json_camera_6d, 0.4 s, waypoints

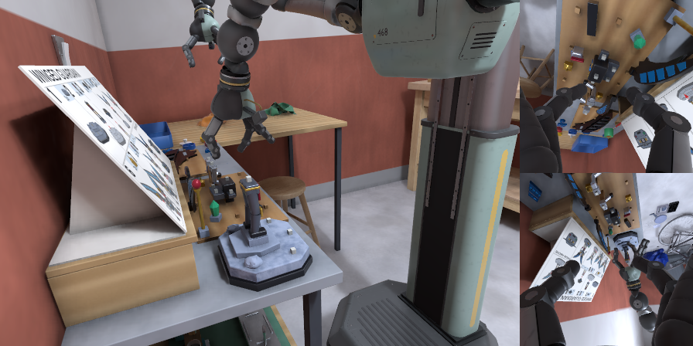R -157 -330 927, 9 96 -27, 100 -10 -1, 65, tips 0 -43 145, 23 101 131, 0 40 147, -23 101 131. L -69 -54 711, -12 81 58, -80 27 -54, 47, tips 0 34 145, 23 -102 129, 0 -32 147, -23 -102 129. Base. Camera 345, -8 -94 -34
{"right": {"position": [-0.157, -0.330, 0.927], "rotation": [0.033, 0.271, 0.962, 0.995, -0.096, -0.007], "gripper": 0.065, "thumb": [0.000, -0.043, 0.145], "index": [0.023, 0.101, 0.131], "middle": [0.000, 0.040, 0.147], "ring": [-0.023, 0.101, 0.131]}, "left": {"position": [-0.069, -0.054, 0.711], "rotation": [0.593, 0.529, -0.608, -0.796, 0.268, -0.543], "gripper": 0.047, "thumb": [0.000, 0.034, 0.145], "index": [0.023, -0.102, 0.129], "middle": [0.000, -0.032, 0.147], "ring": [-0.023, -0.102, 0.129]}, "base": [0.000, 0.000, 0.000]}

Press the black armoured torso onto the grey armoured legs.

{"right": {"position": [-0.157, -0.330, 0.927], "rotation": [0.033, 0.271, 0.962, 0.995, -0.097, -0.007], "gripper": 0.065, "thumb": [0.000, -0.042, 0.145], "index": [0.023, 0.103, 0.129], "middle": [0.000, 0.040, 0.146], "ring": [-0.023, 0.103, 0.129]}, "left": {"position": [-0.084, -0.038, 0.768], "rotation": [0.336, 0.599, -0.727, -0.941, 0.181, -0.286], "gripper": 0.047, "thumb": [0.000, 0.033, 0.144], "index": [0.023, -0.102, 0.130], "middle": [0.000, -0.031, 0.147], "ring": [-0.023, -0.102, 0.130]}, "base": [0.000, 0.000, 0.000]}
